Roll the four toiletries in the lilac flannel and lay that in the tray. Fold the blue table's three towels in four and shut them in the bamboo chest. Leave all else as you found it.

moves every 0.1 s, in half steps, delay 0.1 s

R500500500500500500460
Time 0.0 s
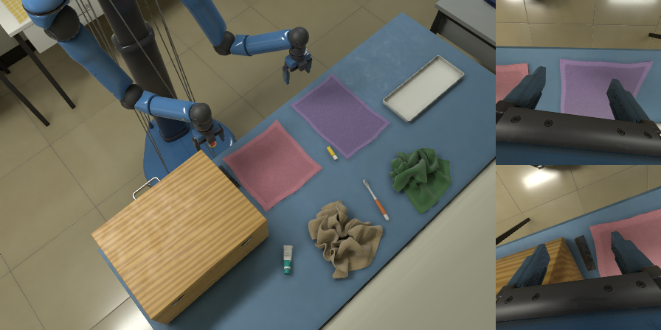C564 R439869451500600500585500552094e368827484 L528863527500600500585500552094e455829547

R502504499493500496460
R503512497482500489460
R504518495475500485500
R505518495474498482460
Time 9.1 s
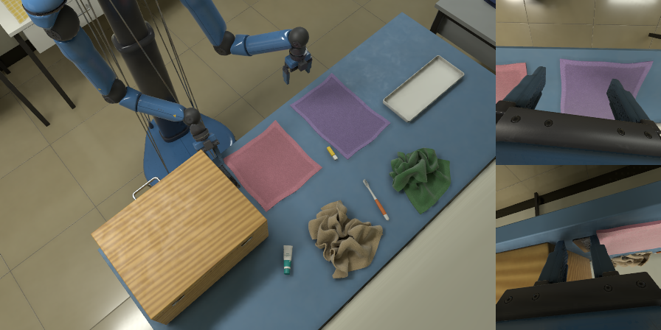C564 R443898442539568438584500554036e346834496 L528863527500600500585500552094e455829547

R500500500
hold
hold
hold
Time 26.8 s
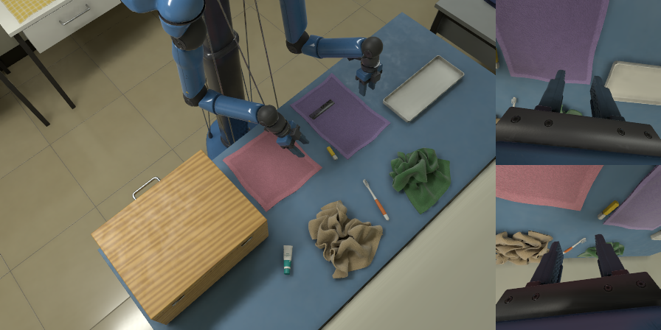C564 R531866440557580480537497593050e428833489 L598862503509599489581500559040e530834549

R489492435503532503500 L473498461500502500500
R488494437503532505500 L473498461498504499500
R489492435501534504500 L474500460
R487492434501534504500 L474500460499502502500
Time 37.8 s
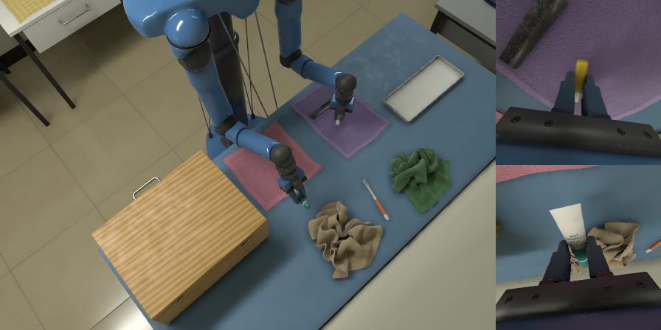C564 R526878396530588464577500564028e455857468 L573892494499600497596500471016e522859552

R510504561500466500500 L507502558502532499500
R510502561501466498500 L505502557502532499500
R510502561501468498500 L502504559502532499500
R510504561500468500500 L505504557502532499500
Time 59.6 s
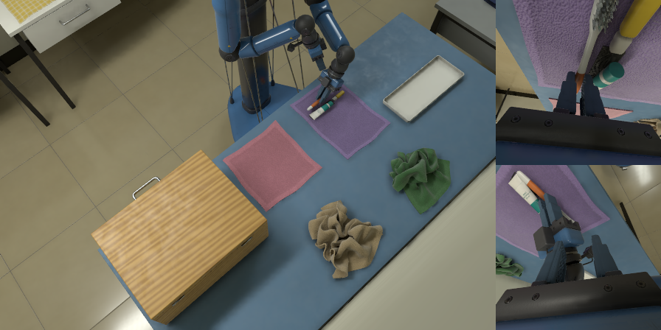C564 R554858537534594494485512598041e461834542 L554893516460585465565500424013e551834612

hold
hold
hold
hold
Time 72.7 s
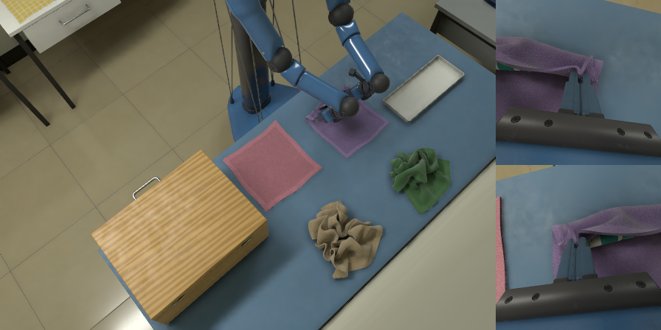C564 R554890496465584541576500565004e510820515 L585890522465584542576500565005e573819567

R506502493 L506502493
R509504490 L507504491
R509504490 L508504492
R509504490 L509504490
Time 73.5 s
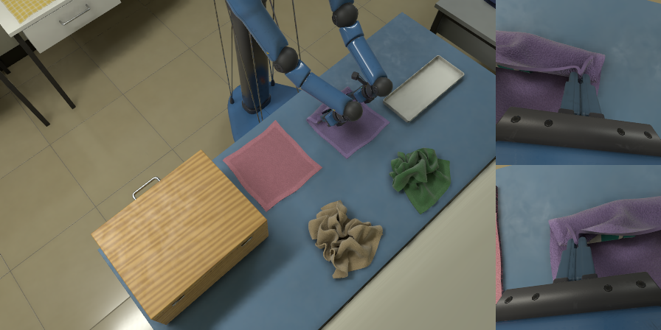C564 R556892493464584541576500565004e515815511 L588892519465584542576500565005e576815562

R493498496 L505500505
R493500496 L505498505
R493500494 L506498508
R498496491497500497500 L508496500497500497500
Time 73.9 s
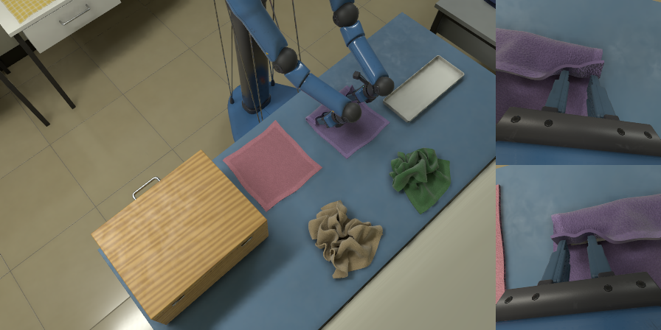C564 R555892491465584541576500565030e515816510 L589892520465584542576500565030e576815563

R508488488492500492500 L511490491490500491500
R513482485489500489500 L513484485487500488500
R513480485487500488500 L513480485487500488500
R515476483483500487503 L516476481485500487503
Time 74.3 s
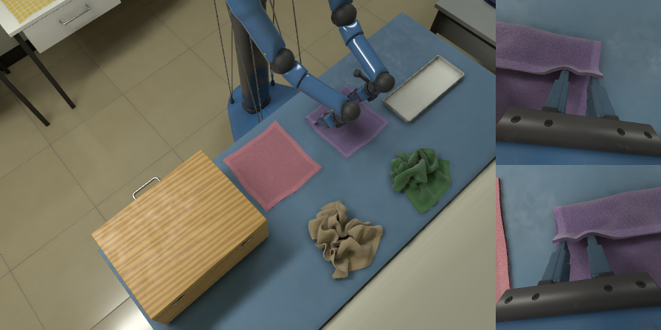C564 R556890489469588537576500565030e511818512 L592890519469588536576500565030e575818566

R520470481480500484500 L518470478481500484500
R521466477478500482506 L520464479478500482506
R521464477479500480500 L521462477477500479500
R516470481483500485500 L516472481483500485500
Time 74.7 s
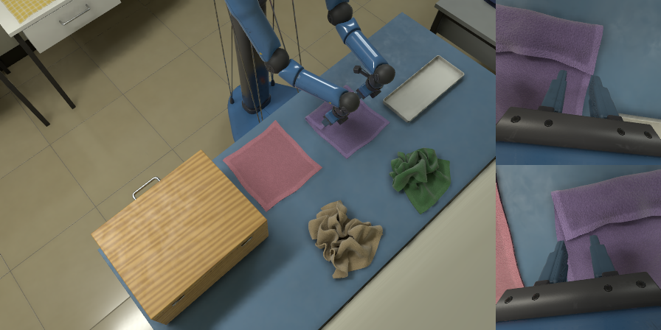C564 R560884484480595523576500565036e507822516 L596883514480595523576500565036e572822572

R507486491491500493500 L507486491491500493500
hold
R500500500
hold
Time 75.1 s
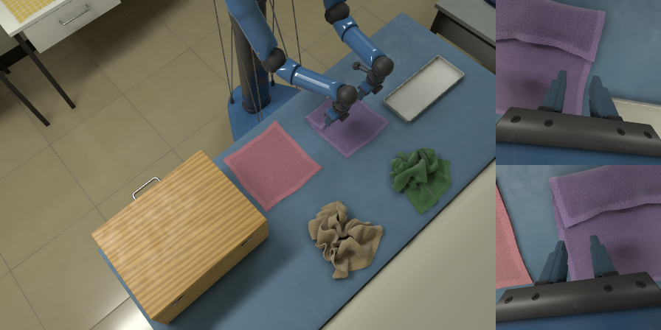C564 R562880482487598516576500565036e504824518 L598879512487598515576500565036e570824574

R509504490497500497500 L507504490497500497500
R523510469488500490500 L523510469490500491500
R534514451483500485500 L536514454483500485500
R540514447481500484500 L541514449482500483500
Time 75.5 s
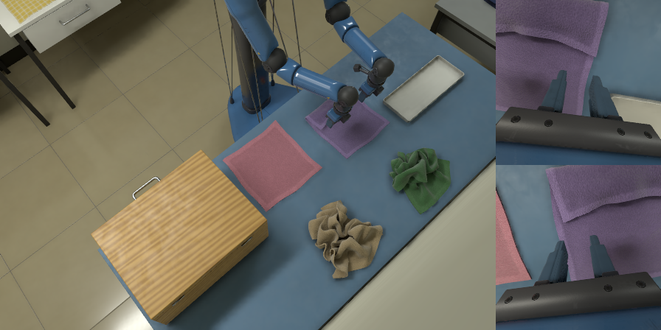C564 R565881479490599512576500565036e505823517 L600881509489599512576500565036e571823573

R539516449481500484500 L539514449481500484500
R539514449481500484500 L539514449481500484500
R539512449482500483500 L541514449481500484500
R539512450482500483500 L539514450481500484500
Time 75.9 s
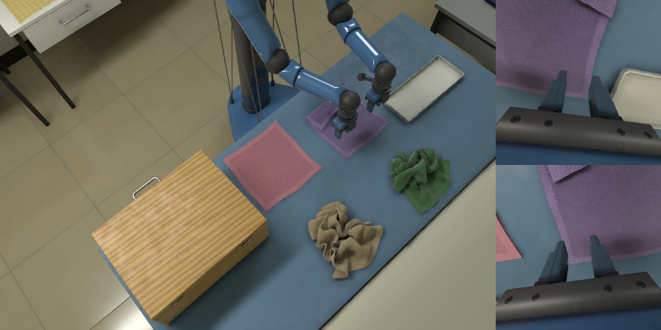C564 R573884467501600498576500565036e508821515 L609884497501600498576500565036e572821570

R537514448481500484500 L539512450482500483500
R537514448481500484500 L539514450482500483500
R530510460485500487500 L530510460485500487500
L514504481
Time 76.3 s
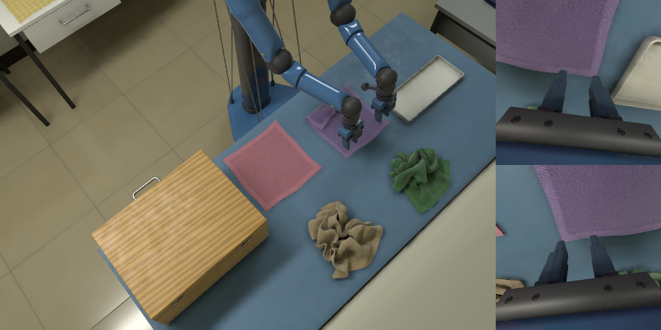C564 R582888455513598485576500565036e511818511 L618887486513598485576500565036e575818565

R502500499
hold
hold
hold
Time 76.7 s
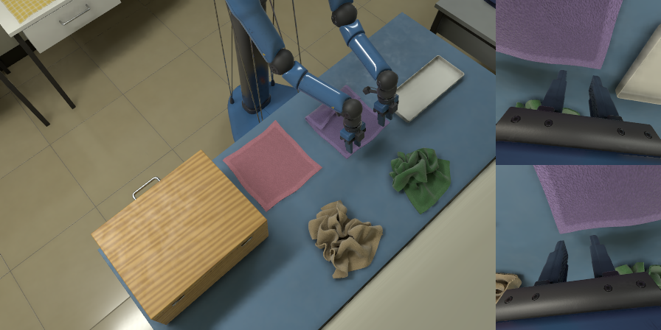C564 R584888453515597482576500565036e511818511 L619888483515597482576500565036e575817564

hold
R501498498
hold
hold
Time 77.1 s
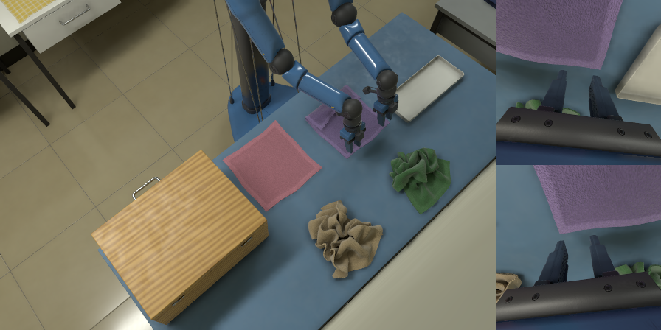C564 R584888453515597482576500565036e511818511 L619888483515597482576500565036e575817565

hold
R502518501 L504518499
R507538498 L509538498
R509544496 L509544496
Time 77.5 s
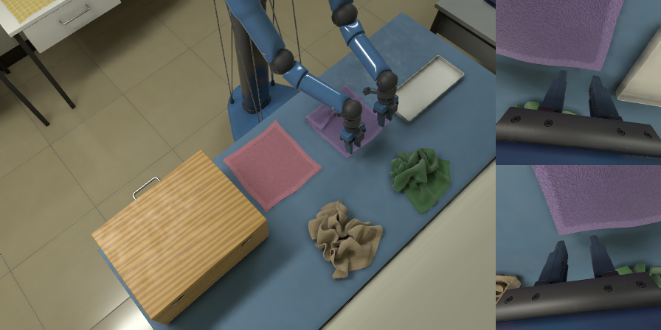C564 R584891453515597482576500565036e512817511 L620891483516597482576500565036e575816564

R510540494 L509540496
R505528497 L504528499
R500516500 L500516500
R498508501 L499510502
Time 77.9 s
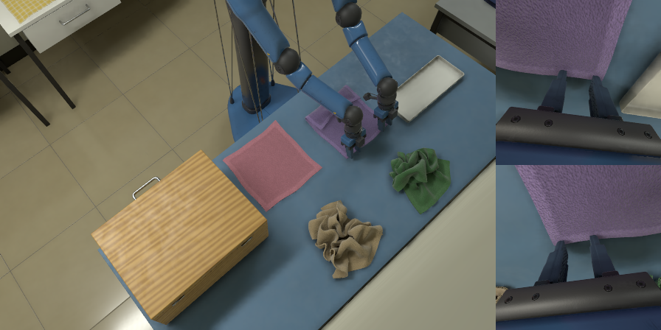C564 R586898452515597482576500565036e516813507 L622898483515597482576500565036e578813560

R498508501 L499506502
hold
L500506500500500500500
hold
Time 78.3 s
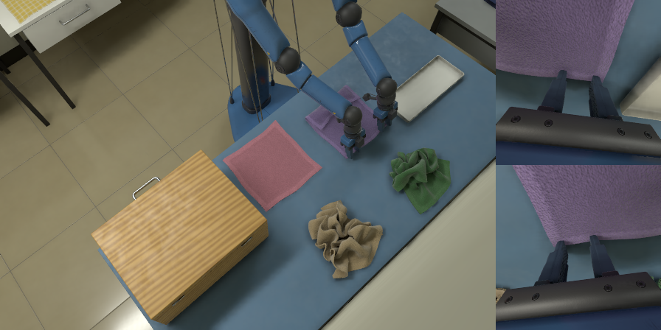C564 R585899452516597481576500565036e517812507 L621899483516597482576500565036e579812559

hold
R498506501500500500490 L499504502500500500490
R499506502500500500490 L500504500500500500490
R499506502500500500490 L498504499500500500490
hold
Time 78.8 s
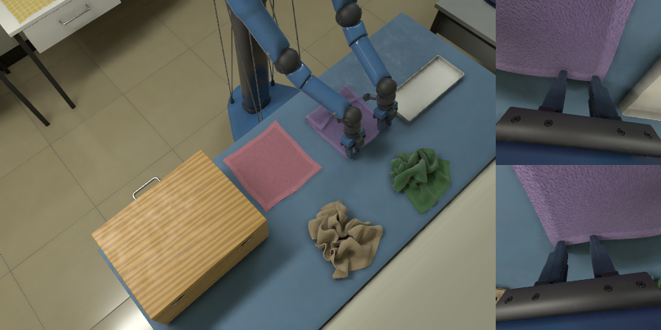C564 R586899452516597481576500565036e517813507 L621899483516597481576500565028e578812559

hold
R498506499501500502503
R498506499501500502494 L499504502502500501493
R499506502500500500490 L498506499
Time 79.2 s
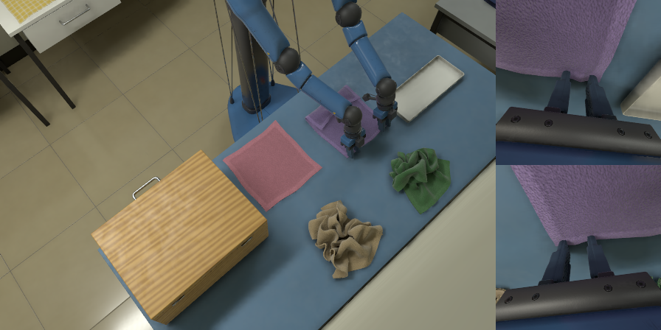C564 R586899452516597481576500565029e517812507 L621899482516597481576500565027e578812559

R503504505500500500490 L496504499500500500490
R505504505500500500490 L495504496500500500490
R505506505 L493504496502500501490
R503506505500500500490 L495504496502500501492
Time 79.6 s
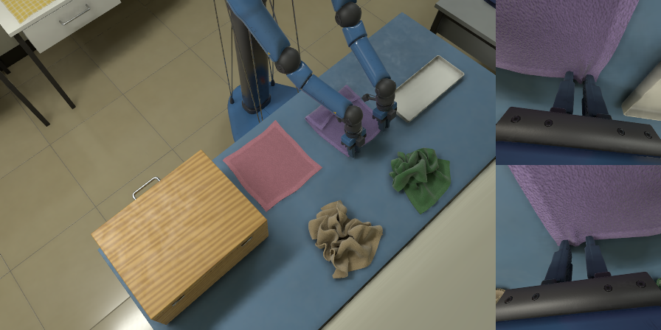C564 R586899453516597481576500565019e517812507 L621899482516597481576500565017e578812559

R505504505500500500490 L495504496500500500493
R505506505502500501490 L493504496
R507506506 L493504496
hold
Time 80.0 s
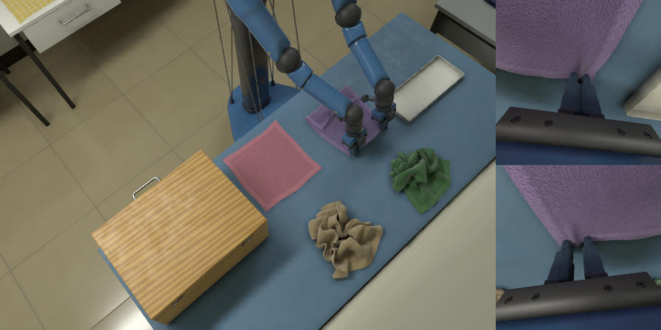C564 R587899454516597481576500565019e518812507 L619899481516597481576500565006e578811558

R501504502500500500495 L499506498
hold
L498504499
R499506502
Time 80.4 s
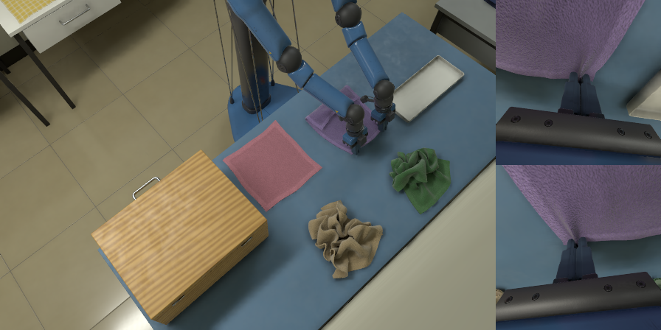C564 R588899454516597481576500565004e518812507 L619899480516597482576500565006e578811557

hold
hold
R496480507498500499500 L496480507498500499500
R490454514 L490454514
R481436524495500496500 L481436524495500496500
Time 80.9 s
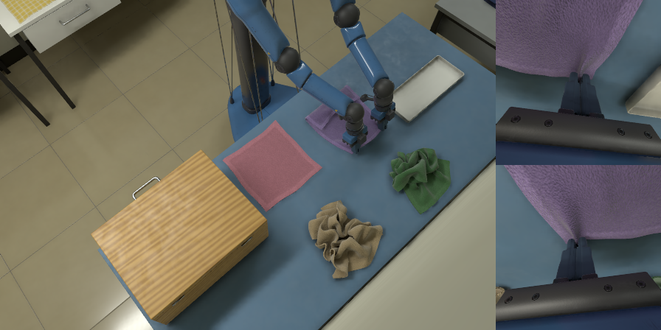C564 R587896455516597481576500565004e517814509 L618896481516597481576500565005e576813560

R470426533493500494500 L472426534493500494500
R458426547493500494500 L459426549493500494500
R451428557493500494500 L451428557493500494500
R445440564493500496500 L445440564493500494500
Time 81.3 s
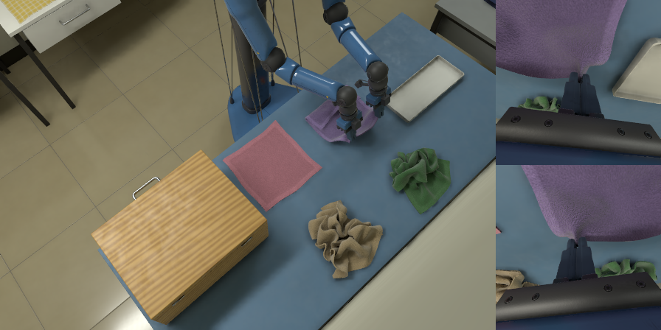C564 R581881463520595476576500565004e504824519 L611881489520595476576500565005e568824574

R440450566493500496500 L442450567493500494500
R437462572493500494500 L437462572495500495500
R433472577493500494500 L433472577495500495500
R431486578493500494500 L431486578493500494500
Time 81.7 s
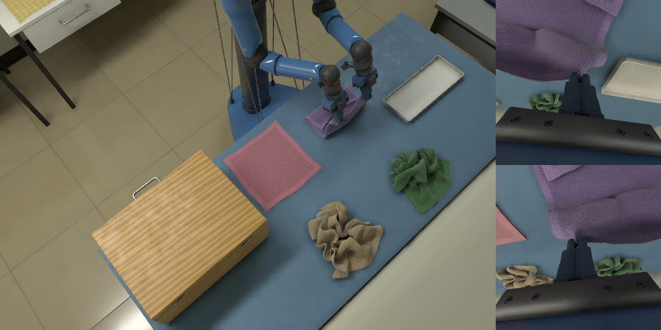C564 R568871478525593471576500565004e487832532 L599871504524593472576500565005e559832592

R431498578493500494500 L431500578493500494500
R433514579491500493500 L433514579491500493500
R433526577491500493500 L433526579490500491500
R436536574490500491500 L436536576490500491500
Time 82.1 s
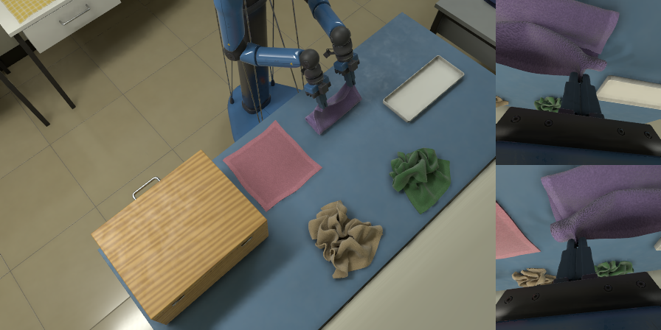C564 R553872496529589466576500565004e466834544 L584872522529589466576500565005e550834615

R439542570490500491500 L439542570490500491500
R443548563492500492500 L445548564491500493500
R449554558493498494500 L449554558493500494500
R458554548493498494500 L457554550493500494500
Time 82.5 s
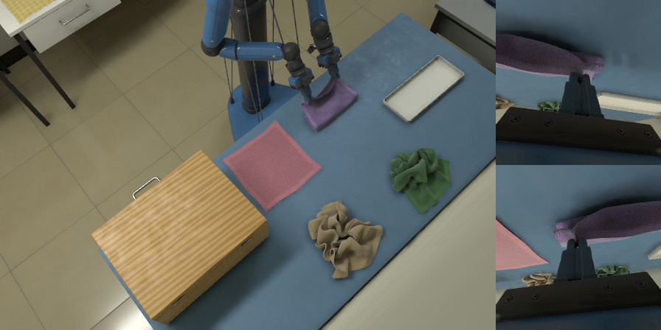C564 R540882511534585459576500565004e443830547 L571881537535585460576500565005e550830638

R464550540493500494500 L466550540493500494500
R479532525 L479532523
R493512509 L492512508
R498502499500500500500
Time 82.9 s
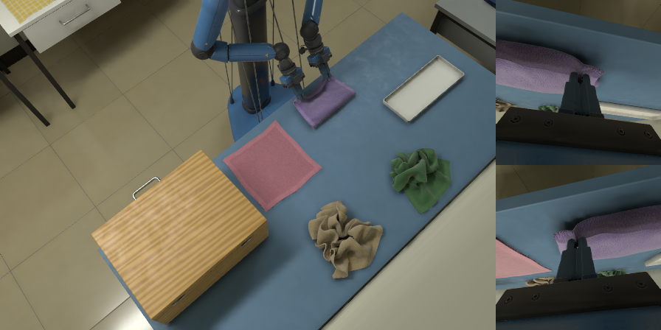C564 R534890518537582456576500565004e433827541 L565890544538582456576500565005e558827647

hold
hold
R499508502 L499508502
R499518504 L497518503
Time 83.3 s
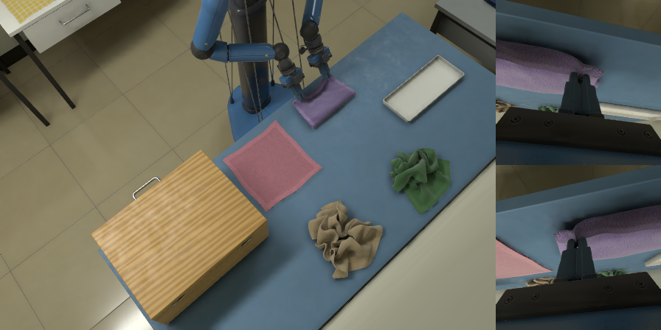C564 R533891518537582456576500565004e433827541 L565890544537582457576500565005e558827647

R499522504 L497522503
R498520501500500500526 L499520502500500500525
R496512499 L501512502
R495504496 L505504505
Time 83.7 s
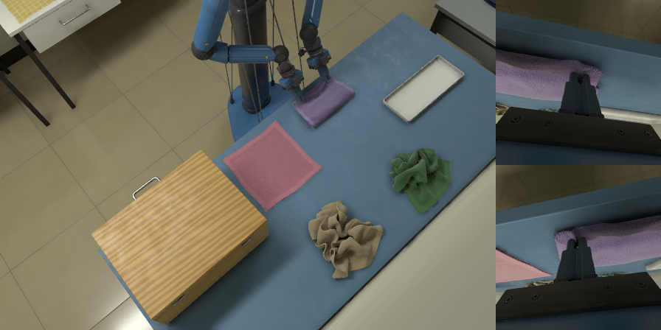C564 R533895518537582456576500565004e434827540 L564895545537582457576500565005e558827646

R491500493 L507500506
R493498494 L505500505
R495500496 L505500505
R495498496 L504498507
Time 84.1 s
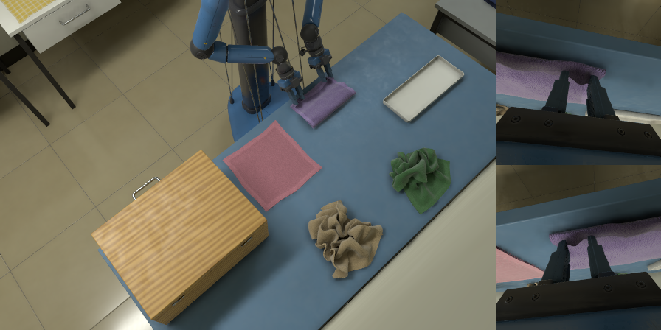C564 R532895517537582456576500565030e433827541 L565895546537582457576500565030e558827647

R491492504504500501500 L499492510501500502500
R486486513505500504500 L490486514503500503500
R485482517505500505500 L485482517505500504500
R485484517505500505500 L485484517505502504500
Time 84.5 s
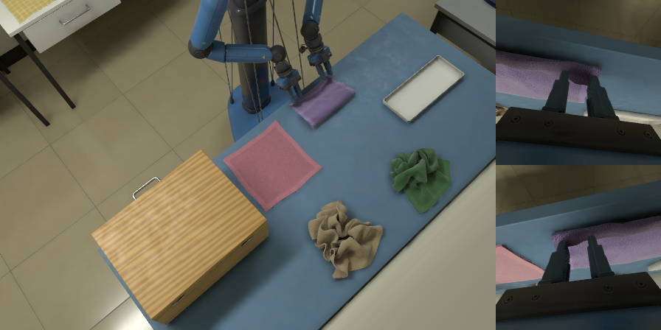C564 R529893519536584458576500565030e431826541 L564893549536583458576500565030e558826649

R491490510 L491490510503502503500
hold
hold
hold
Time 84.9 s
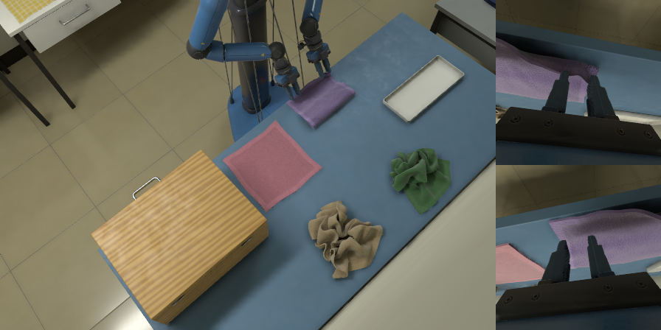C564 R528891521534585460576500565030e429825540 L563891551534585460576500564030e559825651

hold
hold
R503490497500490506508 L501490496506510500508
R507480496501478513515 L504480493513522499515
R510476494500474515500 L507474491515526500500
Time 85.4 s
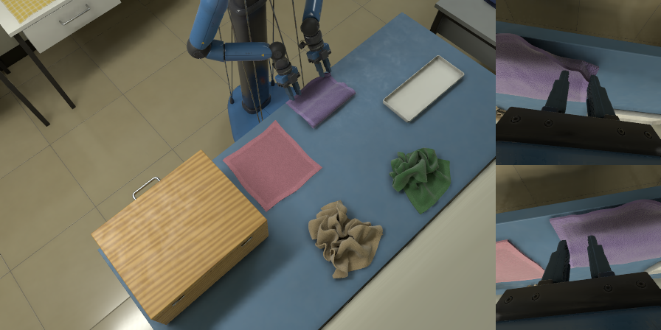C564 R528890520534586462572502569030e430825541 L563890550532586461580498560030e558826651

R508476494502474515519 L507476491515526498523
R508474492502474515500 L505476491515526498500
R508476492500474515507 L505476491515526500507
R508480492500474516500 L507478490515526500500
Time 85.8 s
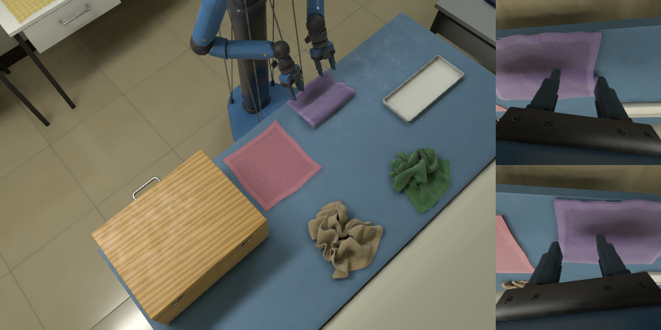C564 R530885519531590469556509582059e432826546 L564884548526590465590491542059e553827649

R511482491502474515504 L508482488515526498504
R513488489503470511500 L509488484513528499500
R516492488502468509504 L512494480508532500504
R518496486502468507500 L512498478508532502500
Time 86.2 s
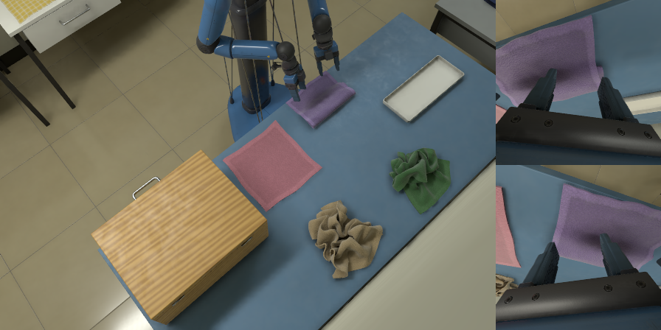C564 R533881516528593477536512592068e438829549 L566881545519593469597487521068e549829643

R521500485502468507504 L512500480508532502504
R521502483502466507500 L512500478506534502500
R519502483503466505503 L512500478506534502503
R519500484503468505500 L512502478508532502500
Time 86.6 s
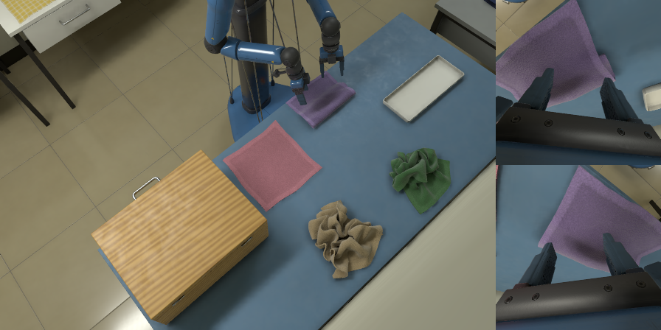C564 R537881513528595486511512599075e446831551 L569881540510595470599488496075e546831637

R519500484502468507504 L512502478508532502504
R519502484502466507500 L514500479506534502500
R519502484502466507504 L514500479506534502504
R519500484502468507500 L514500479508532502500
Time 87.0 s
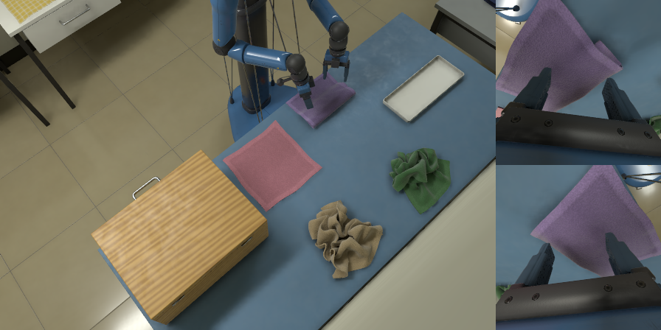C564 R541882509526596495485509598083e454833550 L572881535501596474595491470083e546833628

R519500484504468507504 L514500479508532502504
R519500484505468505500 L514502479505532504500
R519500483503468505504 L514502479506532502503
R517500484502468507500 L512500480506532502500
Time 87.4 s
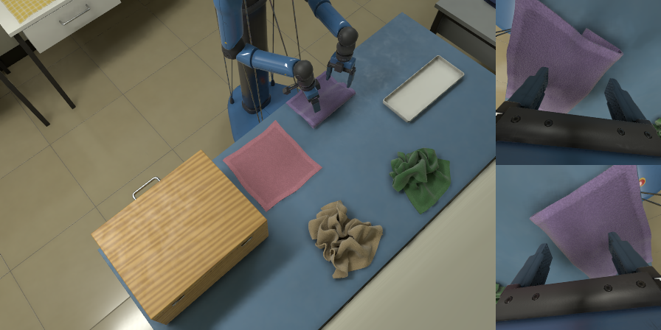C564 R545882506521598503461505592091e464834545 L575882531493598479585495447090e549834618

R517500484502468507503 L512500480508532502504
R517500484502466507500 L514500481508534502500
R517500484503468505500 L514500481506532502500
R511500491503482503500 L509500490504518501500
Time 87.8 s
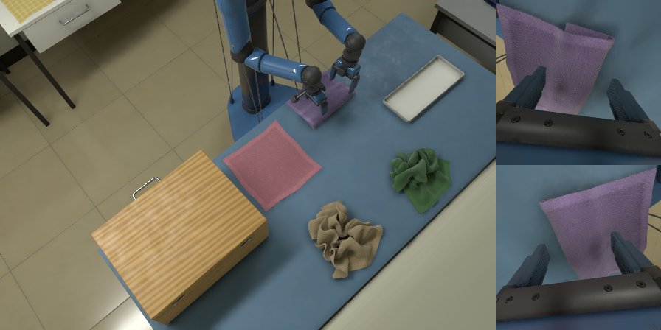C564 R549882502515598510439501579094e473834540 L578882526488598487569499427094e553834608

hold
hold
R498498501498500499500
L498498499
